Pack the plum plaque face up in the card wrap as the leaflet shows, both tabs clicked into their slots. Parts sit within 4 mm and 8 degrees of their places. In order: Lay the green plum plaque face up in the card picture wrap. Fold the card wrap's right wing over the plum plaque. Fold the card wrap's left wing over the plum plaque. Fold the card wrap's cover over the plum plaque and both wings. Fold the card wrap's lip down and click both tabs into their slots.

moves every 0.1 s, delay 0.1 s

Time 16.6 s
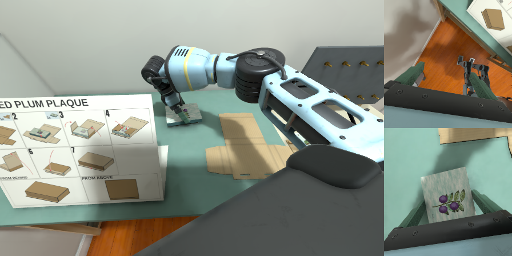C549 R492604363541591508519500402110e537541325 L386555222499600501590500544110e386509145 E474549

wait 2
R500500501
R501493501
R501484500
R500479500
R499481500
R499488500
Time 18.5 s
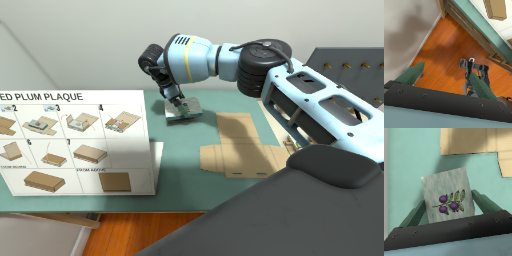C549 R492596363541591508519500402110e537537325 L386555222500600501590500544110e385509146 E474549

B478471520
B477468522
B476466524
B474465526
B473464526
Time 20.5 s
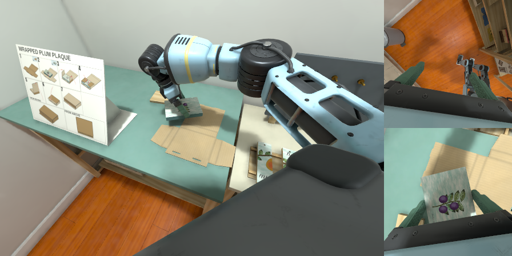C549 R492596363541591508519500402110e537537325 L386555222499600501590500544110e385509146 E474549

B493490507
B495494504
hold
hold
hold
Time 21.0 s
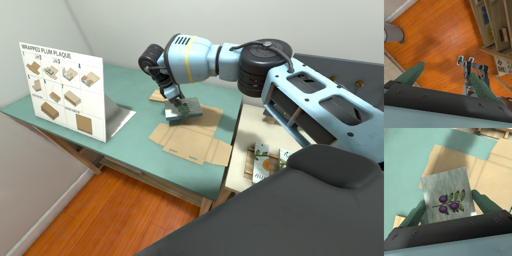C549 R492596363541591508519500402110e537537325 L386555222499600501590500544110e386509145 E474549

hold
hold
hold
hold
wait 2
L500501501501500500500
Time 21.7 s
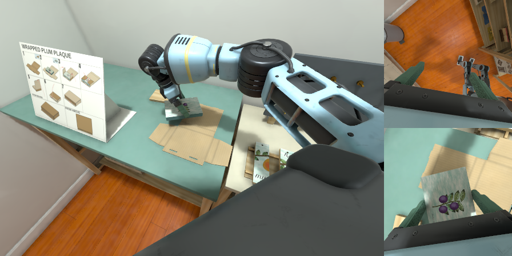C549 R493596363541591508519500402110e538537325 L386555222499600501590500544110e386509145 E474549

L498503503502500499500
L497505505503500498500e494510501
L496506508504500497500e491515502
L496508511505500496500e490518503
L496511514506501495500e488523504
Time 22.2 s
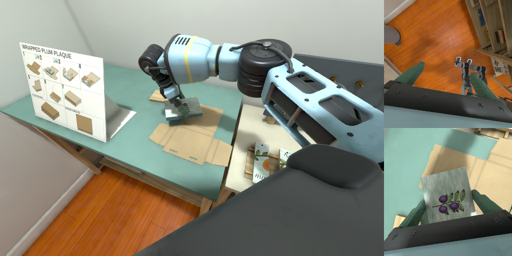C549 R492596363541591508519500402110e538537325 L384557225502600505590496544110e384514145 E474549

L496512516507501495500e487526506
L496514520507501495500e486527508
L497516524507502494500e485528512
L499517528508503494500e484532517
L501517532508504494500e484533520
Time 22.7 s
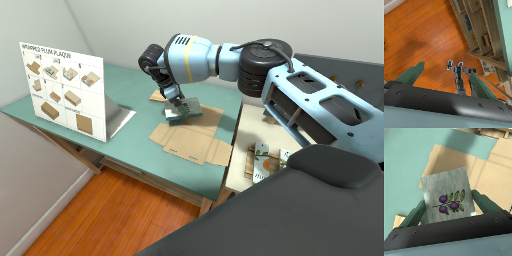C549 R492596363541591508519500402110e538537325 L382564235513598518590481540110e377527150 E474549

L505517536508505494500e485531525
L509518539508505494500e486532529
Re500499501 L512517542507506495500e488530534
L516516545507507496500e489526538
L522514550507509497500e490524544
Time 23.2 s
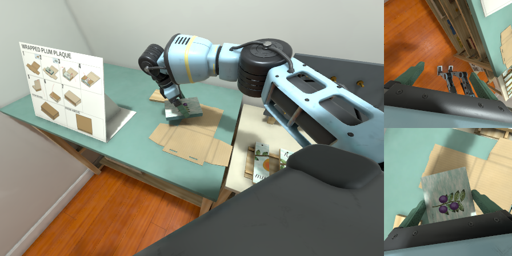C549 R493596363541591508519500402110e538537325 L386574254526592529590465528110e369545164 E474549

L526513549506509498500e494521548
L529510548506509499500e497516548
L533509547506510500500e500511550
L537507546505511502500e502507550
L538505543505511503500e505502550
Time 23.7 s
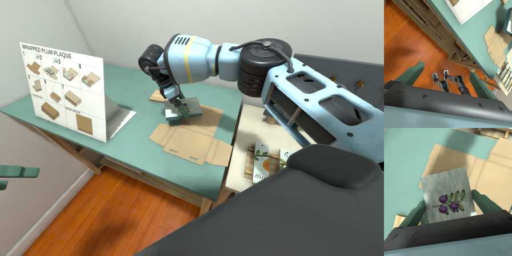C549 R492596363541591508519500402110e538537325 L400581282535587534592460507110e366556192 E474549

L540504540505511504500e508499549
L540503537505511505500e510496546
L539501533505510506500e512492543
L538502529504510507500e514490541
L536501526504510507500e515489537
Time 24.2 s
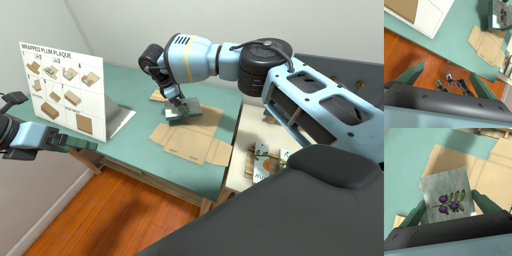C549 R493596363541591508519500402110e538537325 L422583304535587534594469484110e370554218 E474549

L533501522504509507500e515488532
L529501518504508507500e514488527
L526501516504507507500e515489526
L522500513503506506500e513490521
L518500510503505505500e511491516
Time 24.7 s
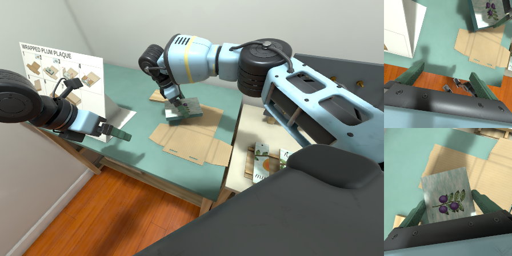C549 R493596363541591508519500402110e538537325 L440583316528590534593483467110e379548236 E474549

L514500507502503504500e509492512
L510501505501502503500e507494509
L506500503501502502500
L503500501
hold
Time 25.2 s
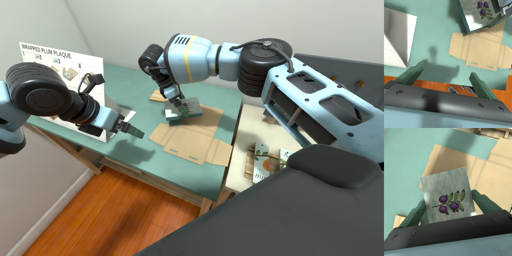C549 R492596363541591508519500402110e538537325 L447584320524590535591491460110e383544243 E474549

hold
R500500498500496500500
R501500496500490500500
R502500494500485500500
R502501492500481500500
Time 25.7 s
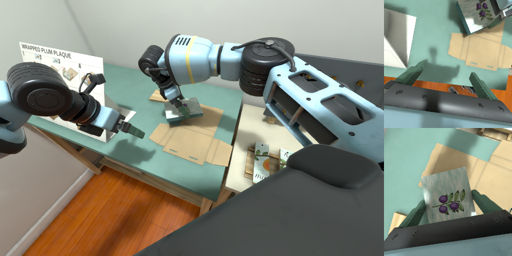C549 R493596362541591511526500403110e539536325 L447584320524590536591491460110e384544243 E474549

R502501490500476500500
R502502489500473500500
R502502488500471500500
R502502487499471500500
R502501487499471500500
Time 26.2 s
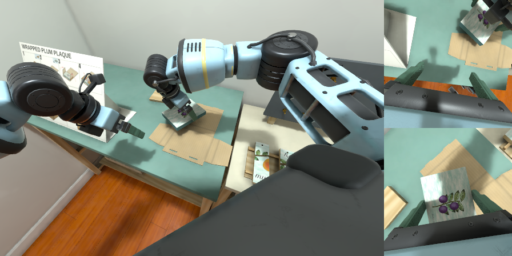C549 R494597357531590529568500426110e550534327 L447584320524590536591491460110e384544243 E474549

R502502487500470500500
R501502487500470500500
R501502487500471500500
R501502487500471500500
R501502486499470500500
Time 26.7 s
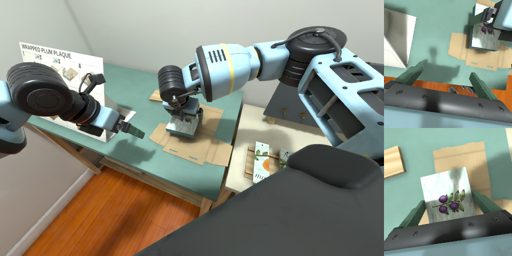C549 R494598349511591541597500475110e563532328 L447584320524590536591491460110e384544243 E474549

R501502486499470500500
R502502486500470500500e524498497
R502502486500471500500e523497496
R501502485499470500500
R501502485500470500500
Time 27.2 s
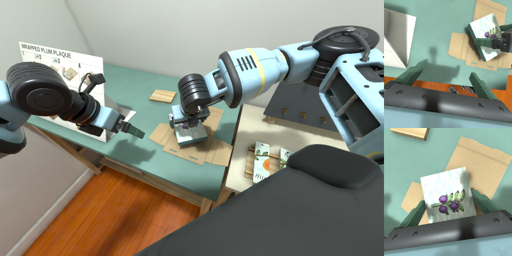C549 R495600341487591540595500532110e576532326 L447584320524590536591491460110e384544243 E474549

R501503485500470500500
R501502485499471500500
R502502485499472500500
R502502486500475500500e515498496
R501501489500479500500 L501500501
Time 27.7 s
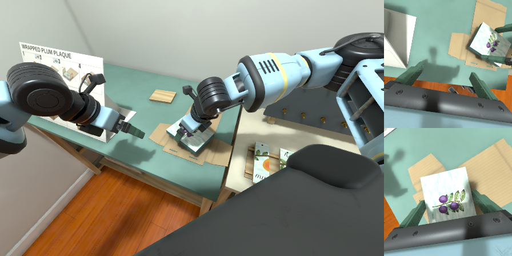C549 R496601333467591526562500578110e588534324 L447584320524590536591491460110e384544243 E474549

R501500492500483500500 L505504507501500500500
R501501494500488500500 L511509514502500499500
L518515521503500499500
R500500499500499500500 L522517526504500499500
L523518528504500499500
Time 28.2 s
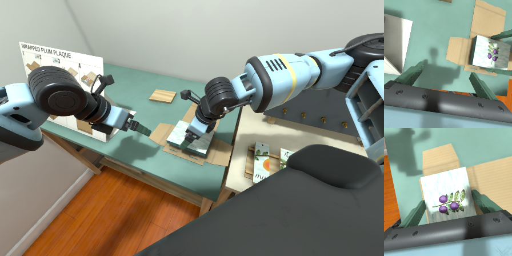C549 R496602328461591516539500592110e592534322 L452587325525589538591491460110e388547247 E474549

L523518527504499498500e522508519
L519514522
L513510516502500499500
L507506509
hold
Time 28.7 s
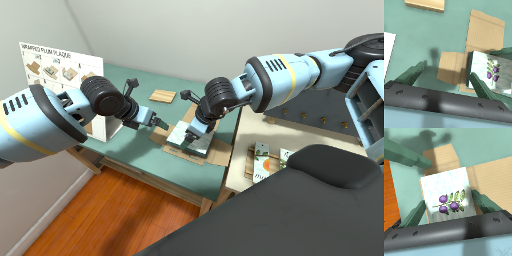C549 R496602328461591516539500592110e591534322 L462596338527587542591491460110e398552256 E474549

L500499500501500500500
hold
R500501500 L501500499
R498506499500499500500 L508502498502500499500
R496511498 L517504498505499498500
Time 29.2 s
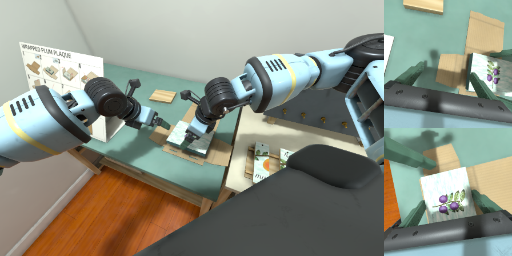C549 R496602328461591516539500592110e591534322 L463596339527586543591492460110e399552257 E474549

R497511498 L525506497508499497500
R498508498 L528508496508500496500
R499504499 L520512497506500497500
R500501500 L509515499
L503515499
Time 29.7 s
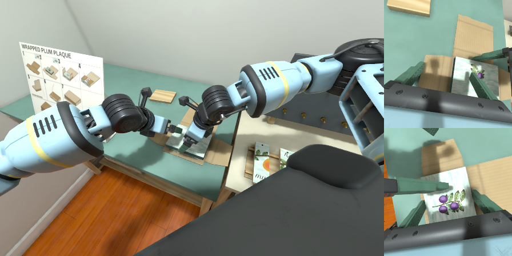C549 R494607328461591516538500592110e589536323 L475600337531579553591492460110e400558257 E474549

L501512500
L500506500
L499503500
hold
hold
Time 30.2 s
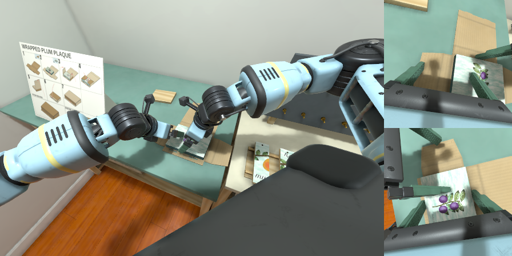C549 R495607328461590517538499593110e589536323 L475605337531578554591491460110e401561257 E474549

R500500500499500500510 L499507500
L499511500
L499512500500500501500
R500500500
R500494500
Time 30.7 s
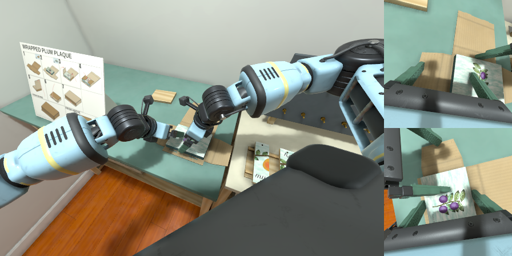C549 R495607328461591516538500592110e590536324 L475605338534577554591489459110e400562256 E474549

R500486500
R500481500 L499511500
R499481500
R500491501
hold
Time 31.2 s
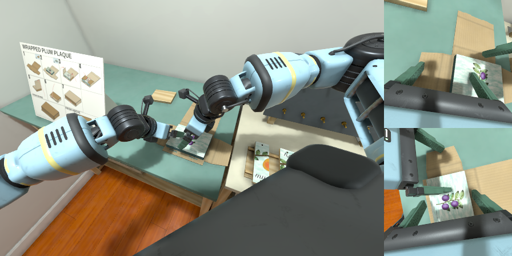C549 R495599328461591516538500593110e591534323 L476605338534577554591488459110e400563256 E474549

hold
hold
hold
R500501502
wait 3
R504500500498504500460 L498510500
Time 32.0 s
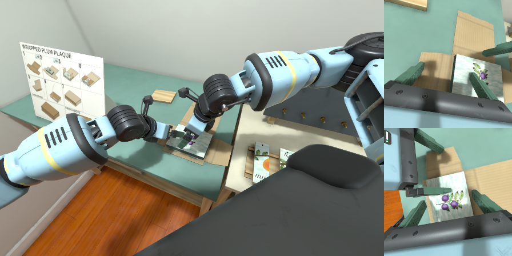C549 R495599328461591516538500592110e591533323 L476605338534577554591488459110e400563256 E474549

R509499499496508499460 L498509500e503496503
R515498497494513498460
R519498495492517497460e509495495
R524498494489522496460e512495494
R529497493488527496460e515497492
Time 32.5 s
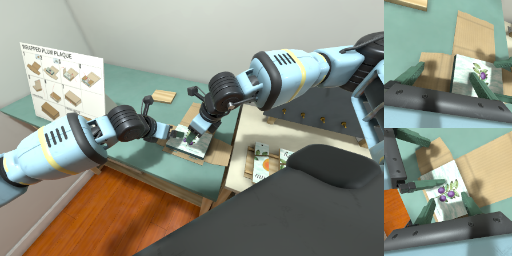C549 R502599326467593514558508581056e594533321 L476606338534577554591489459110e400562256 E474549

R532499492488530495460e518498491
R533500491488532494466
R534501491489533493500
R534501491490533493500
R534503491491533493500
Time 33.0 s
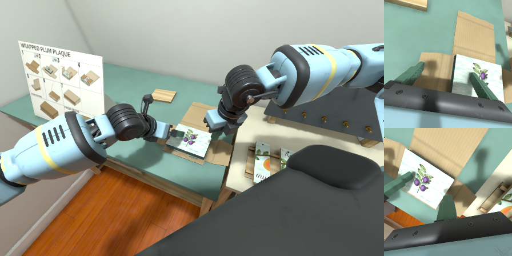C549 R520597321484598508594513531000e604531316 L476604337534577554591489459110e400561256 E474549

R534505492493532492500e516501490
R531506492494530492500e513500491
R527506493496527492500
R522510494497522493500
R517515496498517495500
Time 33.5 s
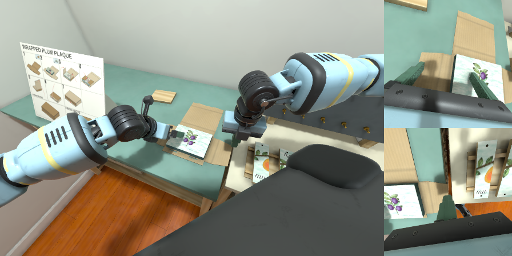C549 R537601316500600501597500474000e612534311 L476605338534577554591489459110e400562256 E474549

R510521498499510498500
R503523500499503499500
R500519501
R498511501500500500500
R499505501
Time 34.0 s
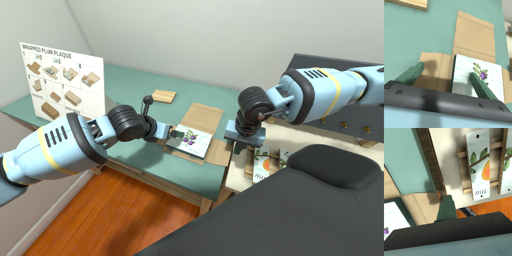C549 R540611315503600498592496462000e613538311 L476605338534577554591489459110e400562256 E474549

hold
hold
hold
R497500502 L498513500
R495500503 L499517500
R493500504
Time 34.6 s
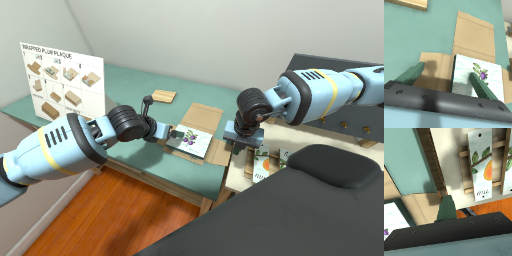C549 R540612316503600499592497462000e612538312 L476606338534576555591488459110e400562256 E474549

R493501504 L498517500
R495501504
hold
hold
R497499503
R497496503e500495501
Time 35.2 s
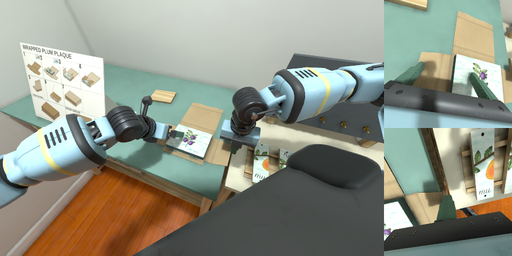C549 R538612316504600498592495462000e609538314 L475606338535576555590487459110e400563256 E474549

R496491503
R495488504
R493487505
R491487505
R489488506
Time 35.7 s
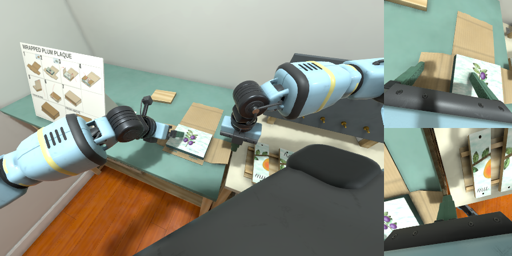C549 R537607317504600498592495462000e609535314 L475606338535576555590487459110e400563256 E474549

R488490506
R487492507
R488494506
R498496502502500504500
R509500498502500507500
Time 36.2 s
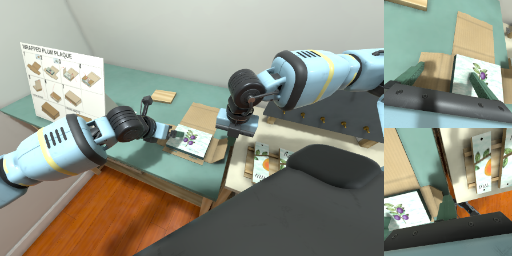C549 R533601319504600498592496462000e605532316 L476606338535576555590487459110e400563256 E474549

R515508496502499507500
R515517495502499505500
R509524497
R503525500e502506500
R500516502e498502502
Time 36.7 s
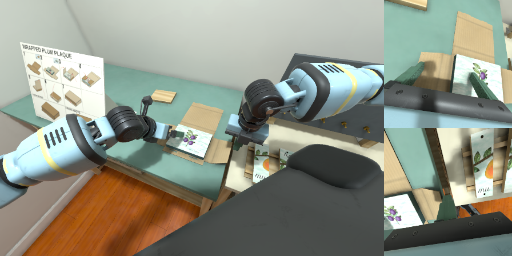C549 R539607316495600502593506463000e616538308 L476606338536576554590487459110e400563256 E474549

Re499500501
hold
hold
R496496502
R492491504
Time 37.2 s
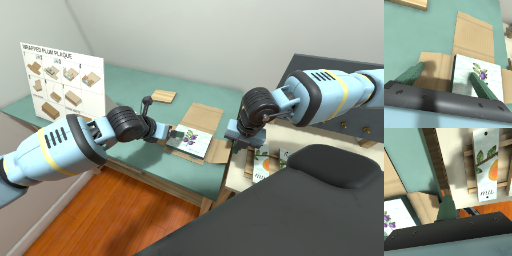C549 R538610316495600502593505462000e616538309 L476606338536576554590487459110e400563256 E474549

R492489505501500502500
R493489504501500504500
R492488505499500506500
R489486506496500507500
R484484508493500508500
